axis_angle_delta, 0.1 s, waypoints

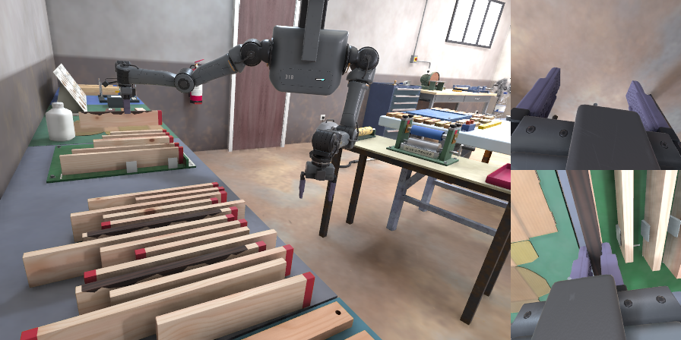R -30 -873 176, 0 0 -100, 85 53 0, 17. L 460 53 26, 0 0 -100, 0 -100 0, 94. Base. Camera 1475 -131 489, -93 -4 -35, -7 99 7

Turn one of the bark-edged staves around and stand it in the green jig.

right position: 0.0 0.0 -2.0; rotation: -0.57 -0.77 -0.30 0.1; gripper: 0.0
left position: 0.0 0.0 0.0
base: 0.0 -0.1 0.0
